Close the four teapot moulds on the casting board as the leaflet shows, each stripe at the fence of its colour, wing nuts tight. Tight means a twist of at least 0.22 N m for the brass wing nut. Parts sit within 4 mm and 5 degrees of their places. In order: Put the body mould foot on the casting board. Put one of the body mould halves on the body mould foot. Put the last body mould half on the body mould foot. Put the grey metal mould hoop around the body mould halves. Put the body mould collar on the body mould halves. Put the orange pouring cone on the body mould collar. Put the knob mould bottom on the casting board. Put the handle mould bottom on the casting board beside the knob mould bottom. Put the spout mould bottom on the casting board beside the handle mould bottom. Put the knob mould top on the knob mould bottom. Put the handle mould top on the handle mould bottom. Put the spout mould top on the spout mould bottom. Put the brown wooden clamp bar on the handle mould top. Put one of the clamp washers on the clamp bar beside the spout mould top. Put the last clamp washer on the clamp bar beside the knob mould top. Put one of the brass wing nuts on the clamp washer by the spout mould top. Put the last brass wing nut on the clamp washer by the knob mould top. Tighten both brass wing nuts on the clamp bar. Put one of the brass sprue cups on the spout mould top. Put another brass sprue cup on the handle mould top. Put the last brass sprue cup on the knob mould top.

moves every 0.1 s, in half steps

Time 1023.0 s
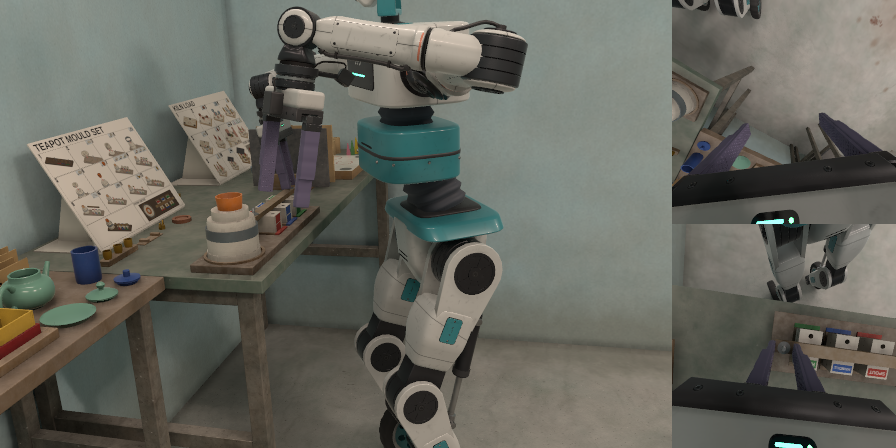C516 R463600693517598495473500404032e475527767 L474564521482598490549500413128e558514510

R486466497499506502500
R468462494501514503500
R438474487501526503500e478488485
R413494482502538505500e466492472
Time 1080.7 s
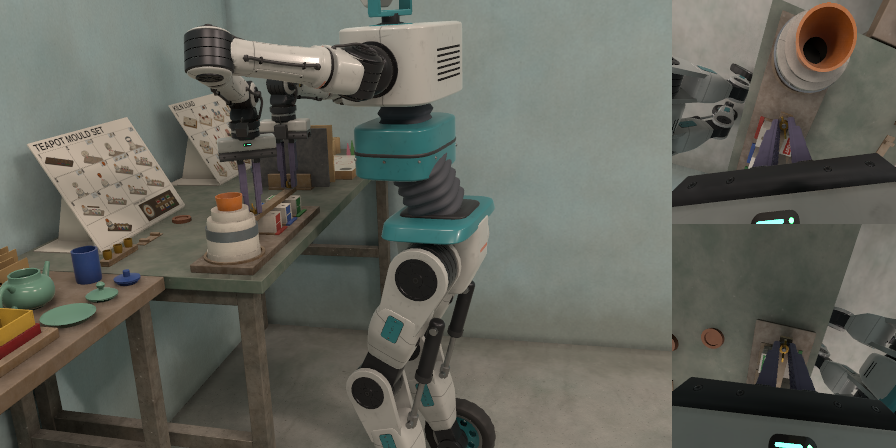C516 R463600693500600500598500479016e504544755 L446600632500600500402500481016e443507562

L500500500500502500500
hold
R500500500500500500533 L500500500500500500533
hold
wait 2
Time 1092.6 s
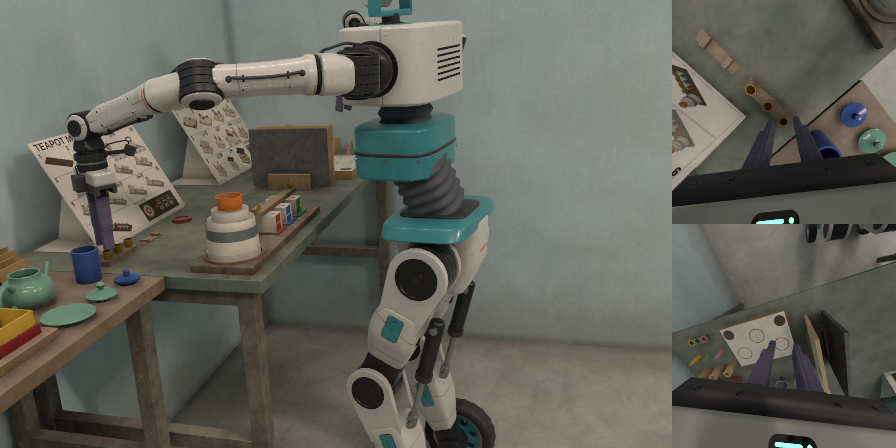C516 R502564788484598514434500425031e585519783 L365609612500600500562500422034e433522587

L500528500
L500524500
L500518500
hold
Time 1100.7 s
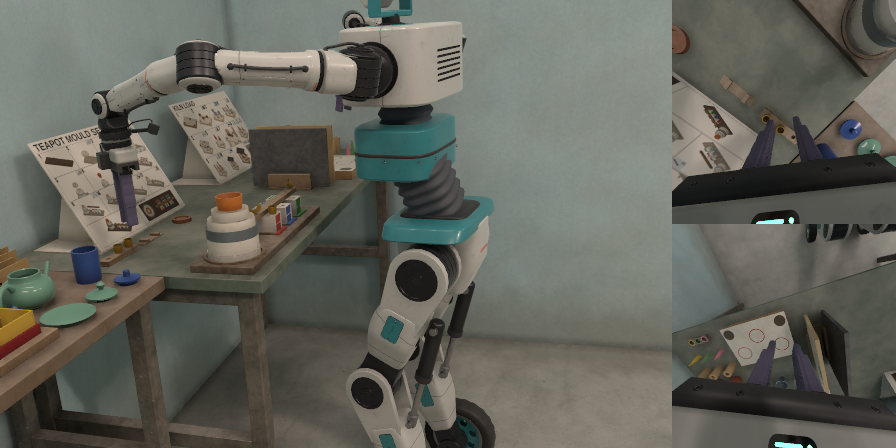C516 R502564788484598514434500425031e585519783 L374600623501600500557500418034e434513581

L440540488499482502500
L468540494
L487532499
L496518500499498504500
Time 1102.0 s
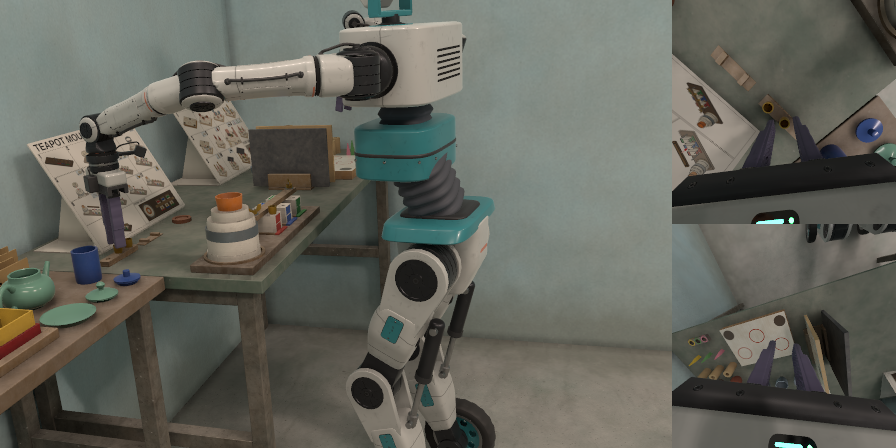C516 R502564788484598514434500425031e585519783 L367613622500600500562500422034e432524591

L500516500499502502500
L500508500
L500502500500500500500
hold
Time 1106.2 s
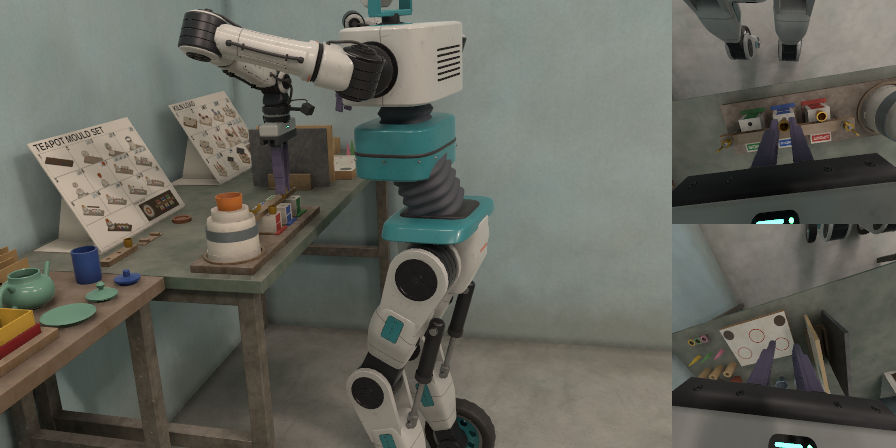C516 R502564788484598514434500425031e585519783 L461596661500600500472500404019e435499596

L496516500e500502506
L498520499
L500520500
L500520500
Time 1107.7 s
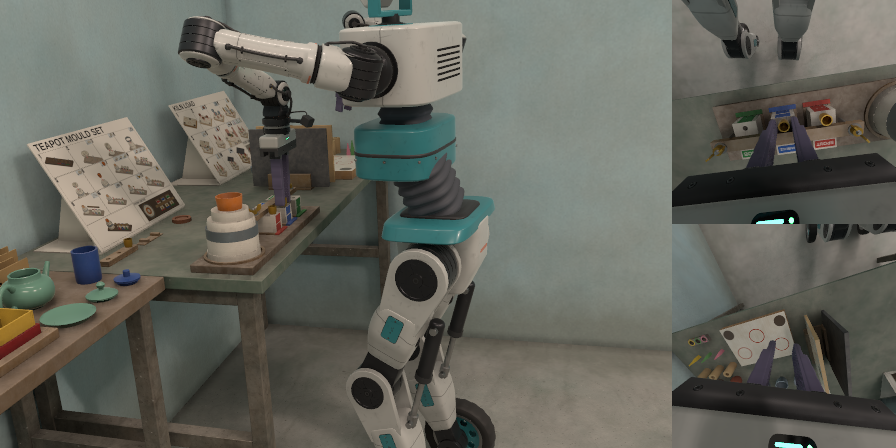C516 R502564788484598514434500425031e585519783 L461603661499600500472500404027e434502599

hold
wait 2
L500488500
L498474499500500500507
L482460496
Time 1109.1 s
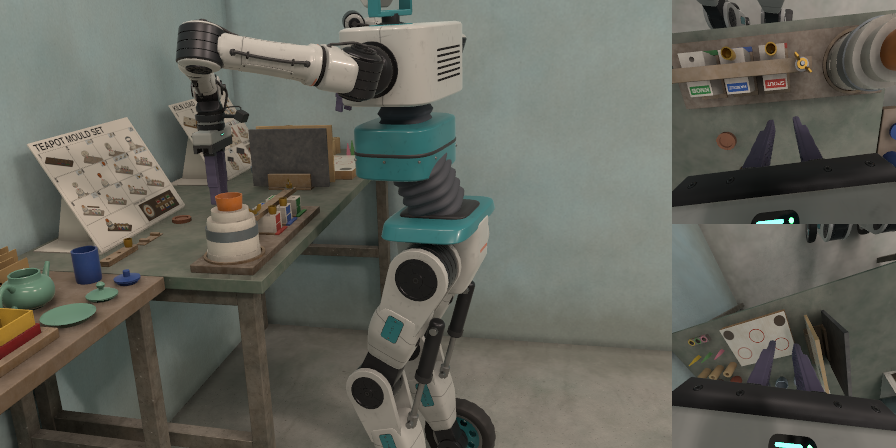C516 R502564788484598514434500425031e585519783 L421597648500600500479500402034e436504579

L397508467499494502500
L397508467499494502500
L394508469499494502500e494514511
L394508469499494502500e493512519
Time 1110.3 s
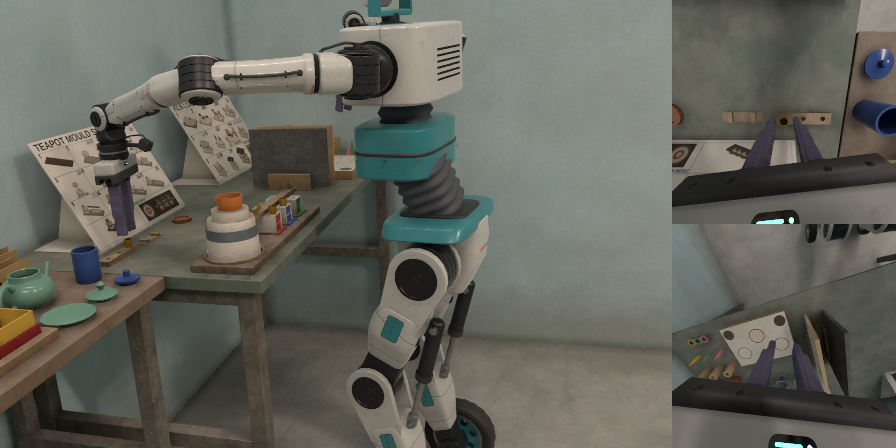C516 R502564788484598514434500425031e585519783 L371608632500600500488500401034e432520593

hold
L500500500
hold
hold
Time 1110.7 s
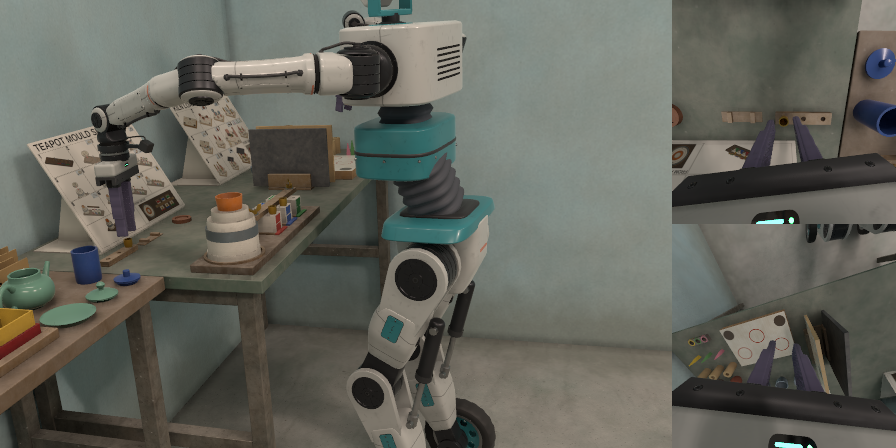C516 R502564788484598514434500425031e585519783 L371608632500600500488500401034e432520593

L497506501498498499500
L497514501
L499524502
L500530500
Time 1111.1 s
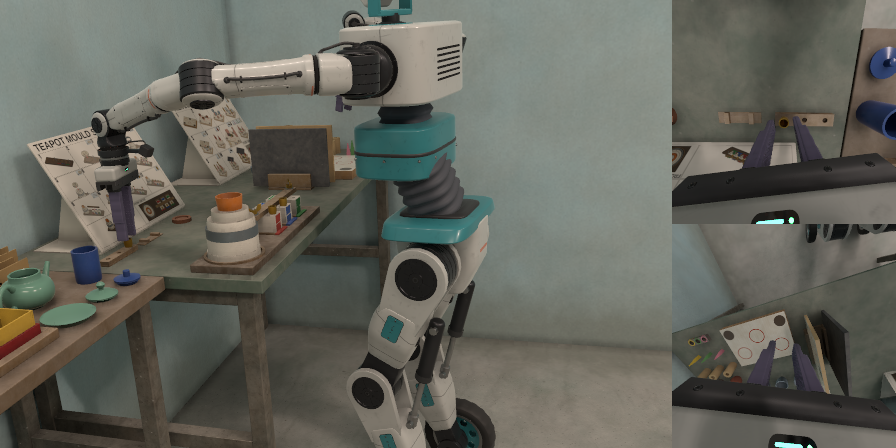C516 R502564788484598514434500425031e585519783 L370612632500600499489499401034e432522595

L500526500
L500518500
hold
hold
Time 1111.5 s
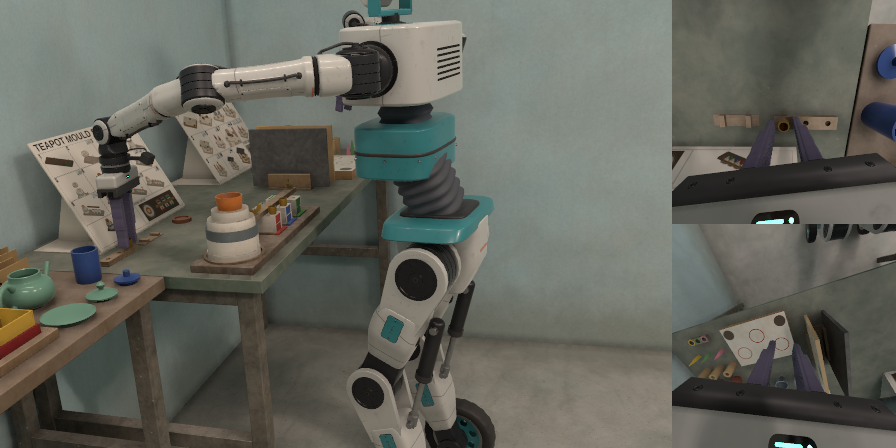C516 R502564788484598514434500425031e585519783 L370615632500600499489499401034e432525596

L499500502500500500466
hold
hold
hold
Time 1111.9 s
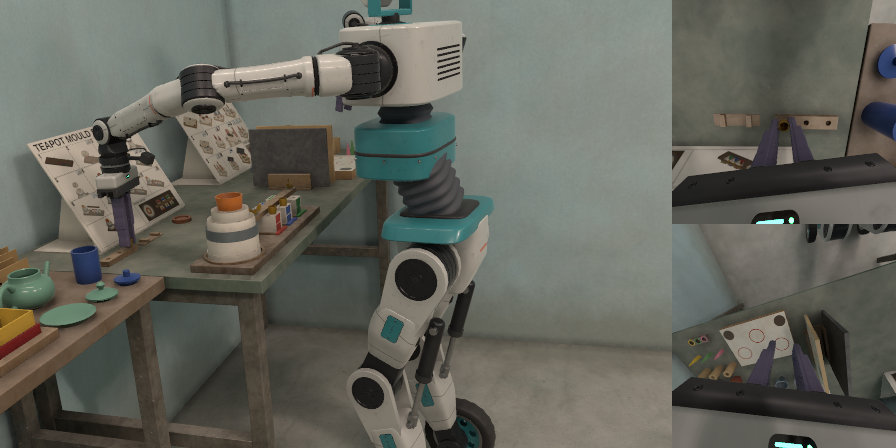C516 R502564788484598514434500425031e585519783 L370615632500600499489499401019e432525596

hold
hold
L500488500
L500472500
L502450501
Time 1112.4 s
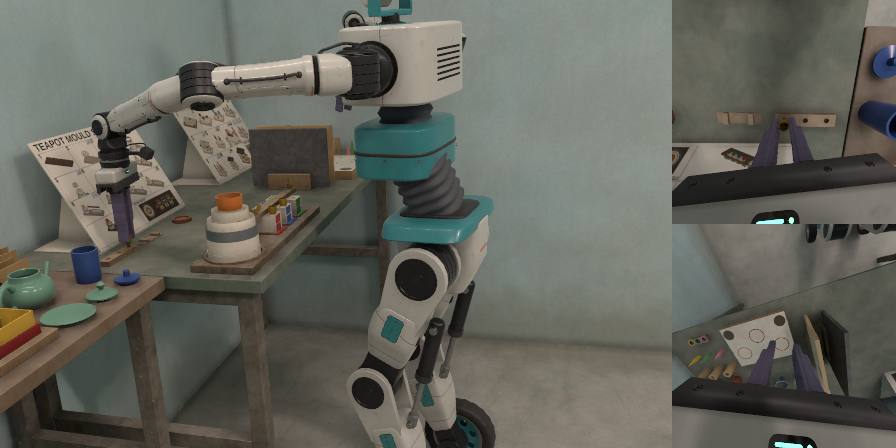C516 R502564788484598514434500425031e585519783 L370611633500600499489499401019e432523595

L509434504
L531430514500502500500
L557440526e510446461
L576462535500504500500e512452464
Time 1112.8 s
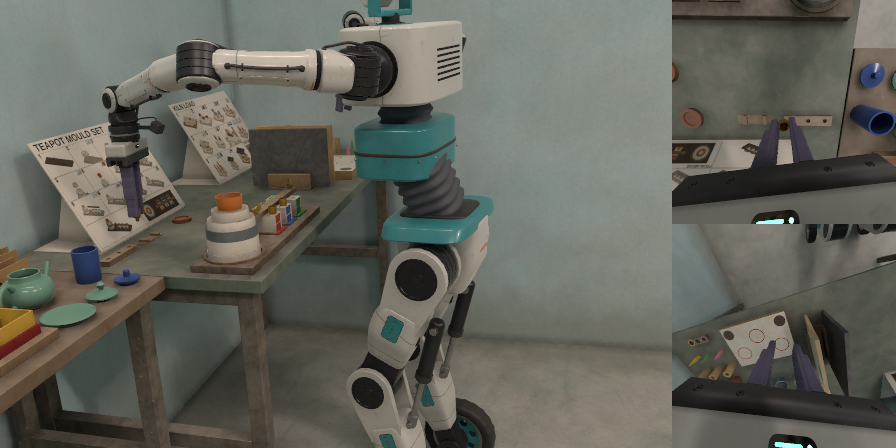C516 R502564788484598514434500425031e585519783 L379597637499600499488499401019e433513588

L589482542501504498500
L594492546499504497500
L596494547499504497500
L596494547501504498500
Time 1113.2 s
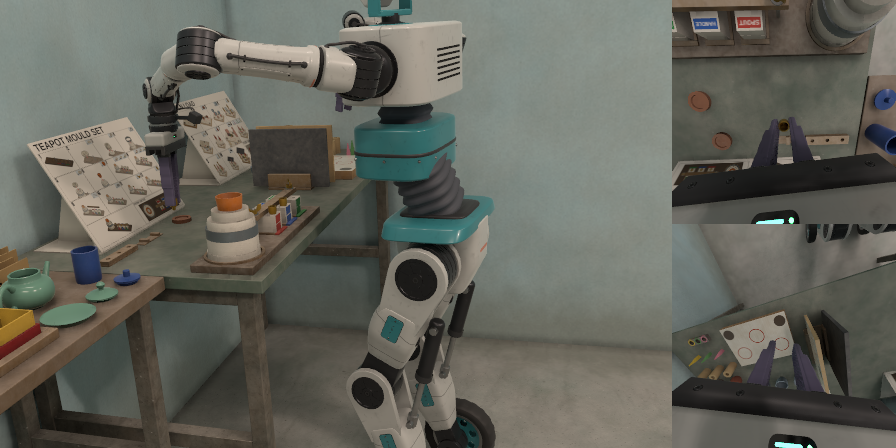C516 R502564788484598514434500425031e585519783 L399595647499600499484499401019e435507584

L594494546501504498500
L594494546501504498500e501482513
L594494546501504498500e501480520
L594494544501506498500e500480528
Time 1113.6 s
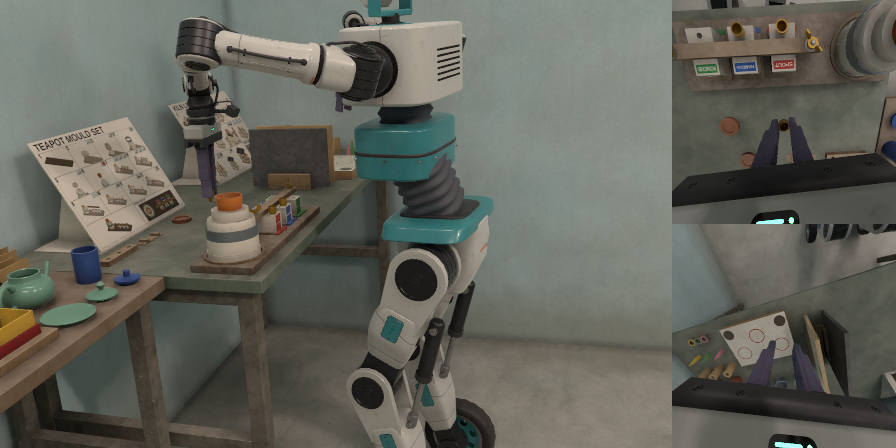C516 R502564788484598514434500425031e585519783 L420594656499600499481499402019e435503587

L594494546
L594494546501504498500
L594494546499504497500
L594492546499506497500
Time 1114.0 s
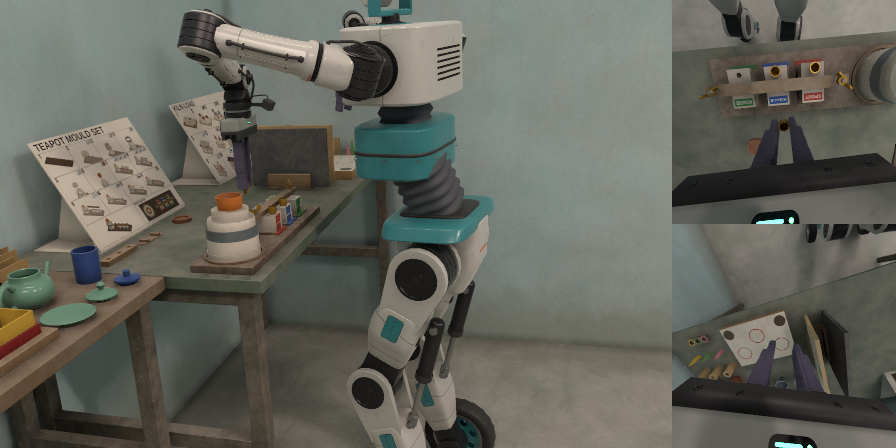C516 R502564788484598514434500425031e585519783 L440593667500600499478498402019e435499596

L594494544501506498500e506482558
L594494544
L590494545501504498500
L578502538
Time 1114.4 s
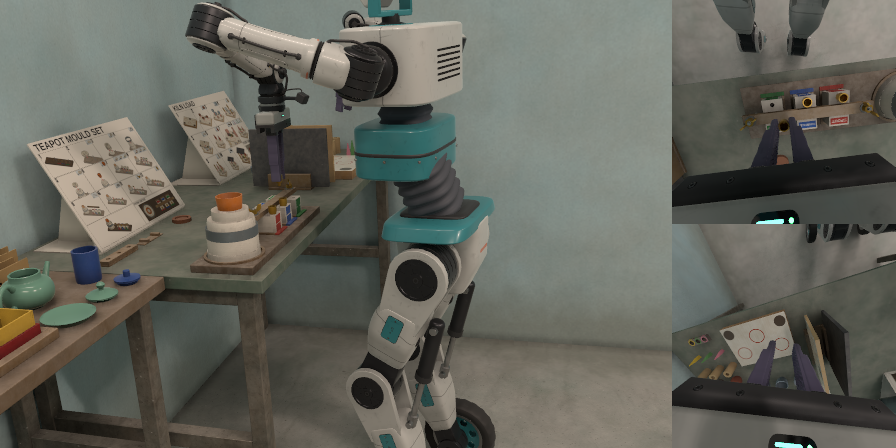C516 R502564788484598514434500425031e585519783 L460591676500600499475499403019e437496610

L560514529501504498500
L534520517
L512520507
L502514501
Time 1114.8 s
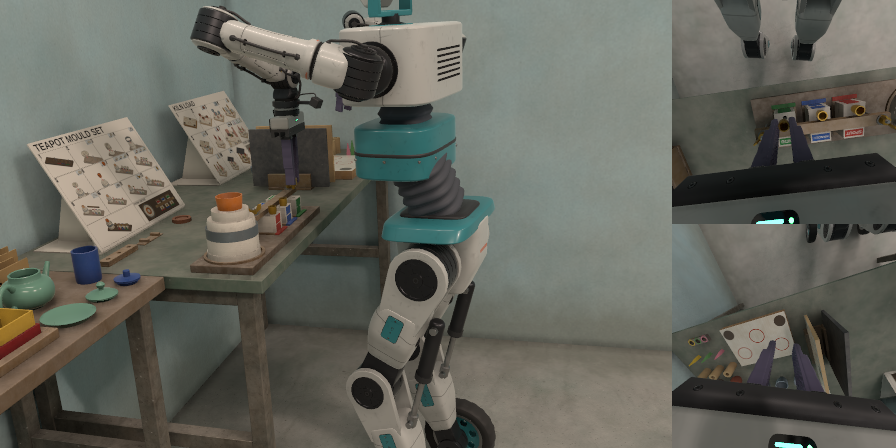C516 R502564788484598514434500425031e585519783 L466595679500600499474499404019e437498617

hold
hold
hold
L499504497
L497510497501500503500
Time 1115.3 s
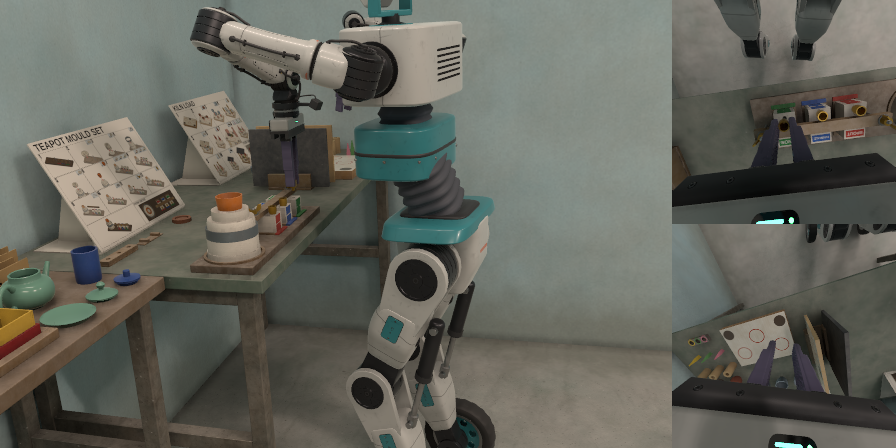C516 R502564788484598514434500425031e585519783 L466596679500600499473499404019e437498617

L497516497
L499520497
L501522498
L500520500e501504509
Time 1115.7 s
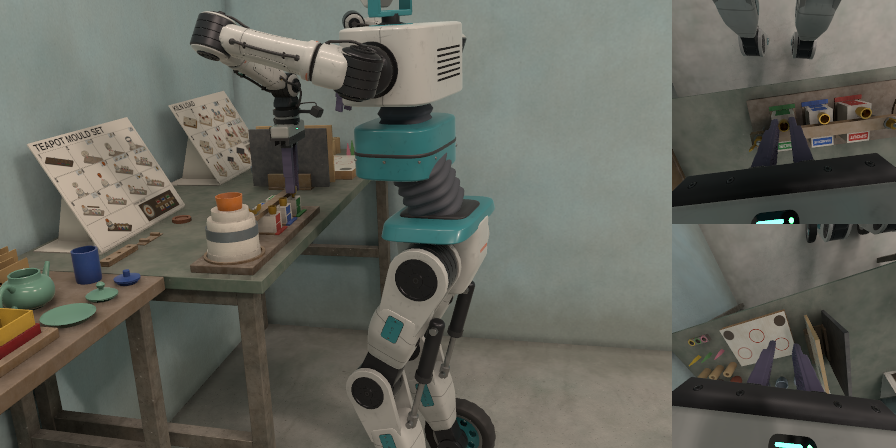C516 R502564788484598514434500425031e585519783 L466601678499600499474499404019e437500618

L499516502
L499512502
L500508500
hold
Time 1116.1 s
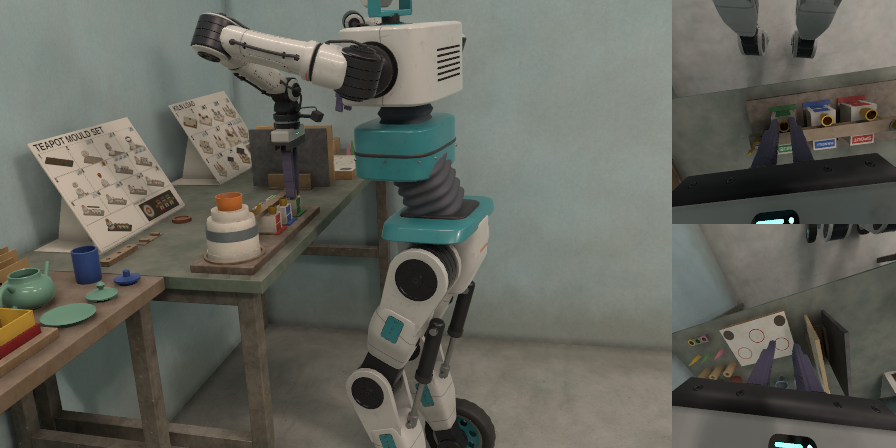C516 R502564788484598514434500425031e585519783 L466603679499600500474499404019e437501619

hold
L500500500500500500510
L500500500500500500508
hold
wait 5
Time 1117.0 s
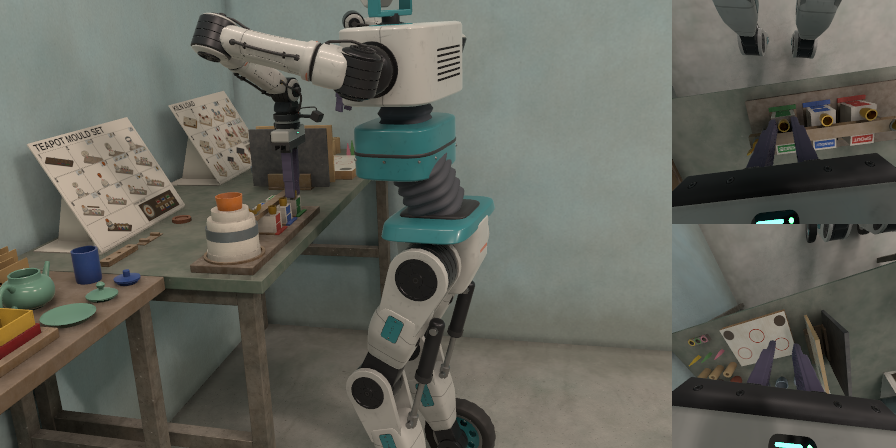C516 R502564788484598514434500425031e585519783 L466603679499600500474499404027e437501619

L500490500
L499474497
L497454492
L490438486500500500540
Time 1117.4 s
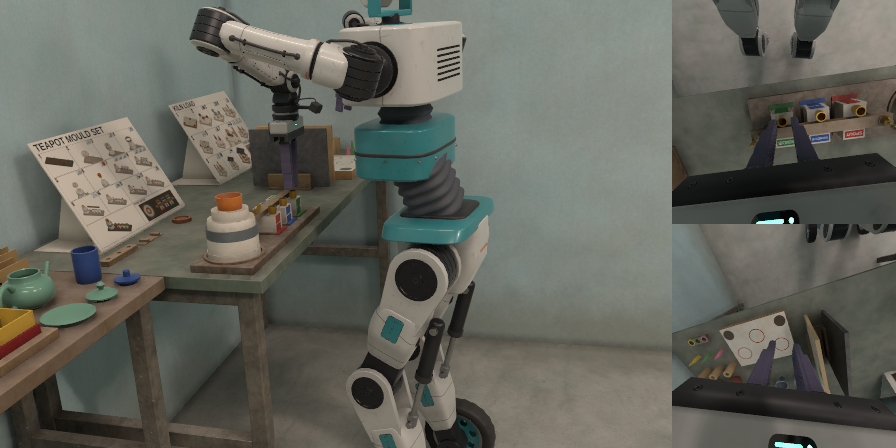C516 R502564788484598514434500425031e585519783 L465596678499600500474500404027e437498617

L478428468500500500540
L467426451498500499540
L459432439498500499540e506470410
L455438434500500500540e510478405
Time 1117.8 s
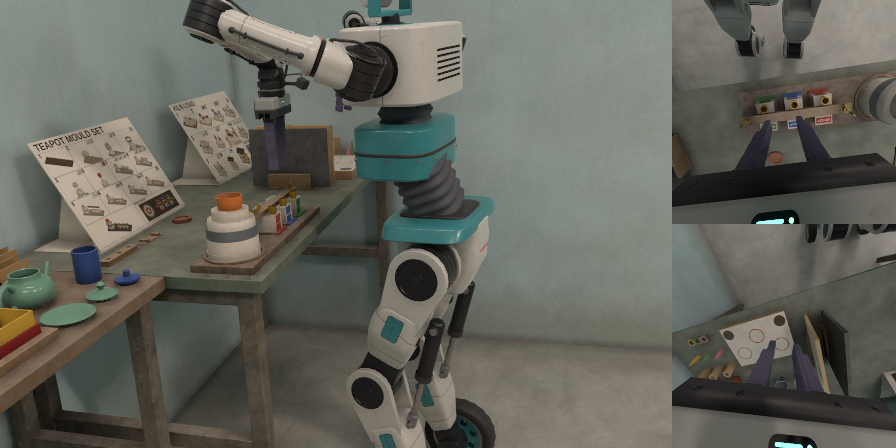C516 R502564788484598514434500425031e585519783 L458580667499600500473500404057e438491600

L453442431498500499524e512488402
L453442431498500499500e518494408
L456448436e520498420
L461454445e518500434
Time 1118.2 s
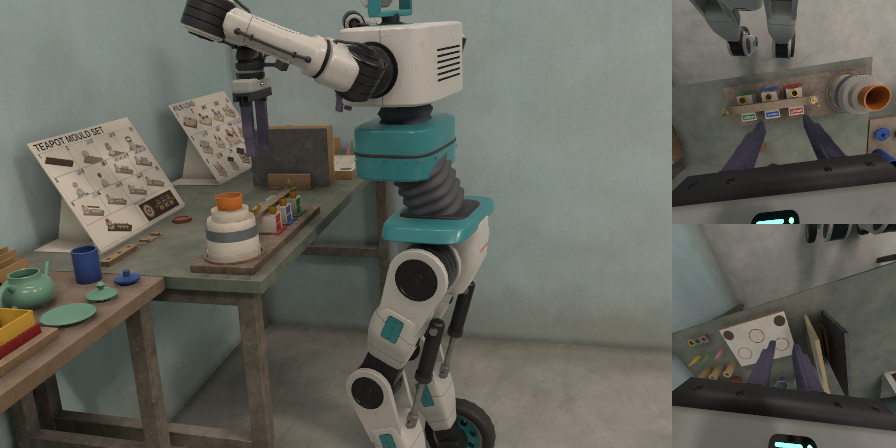C516 R502564788484598514434500425031e585519783 L448568652500600500473500404070e442490580

L472468460e514500458
L484482475
L492492488
hold
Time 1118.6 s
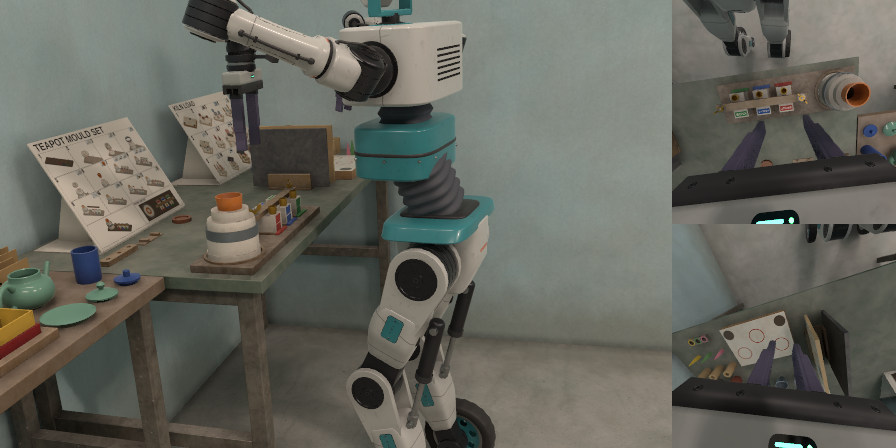C516 R502564788484598514434500425031e585519783 L445564648500600500473500404070e444490573

hold
hold
hold
hold
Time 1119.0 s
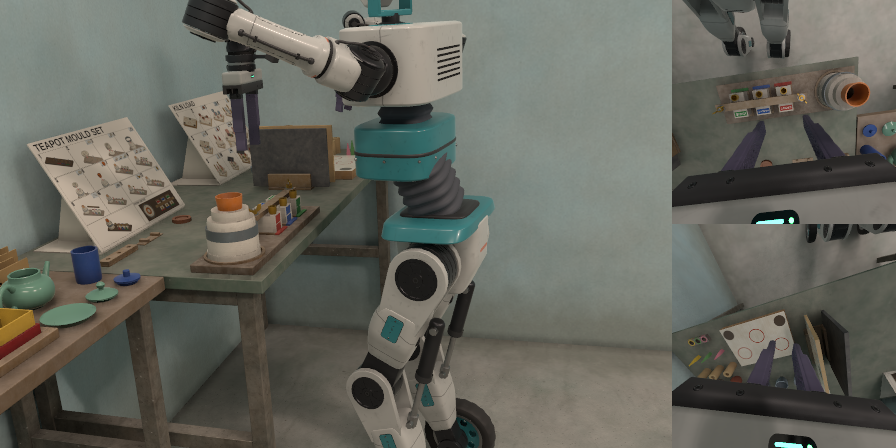C516 R502564788484598514434500425031e585519783 L445564648499600499474499404070e444490573

hold
hold
hold
hold
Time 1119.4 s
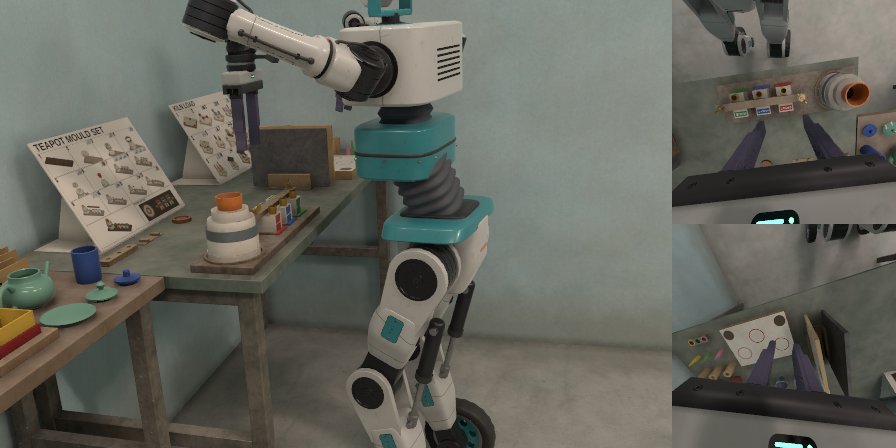C516 R502564788484598514434500425031e585519783 L445564648499600499474499404070e444490573

done
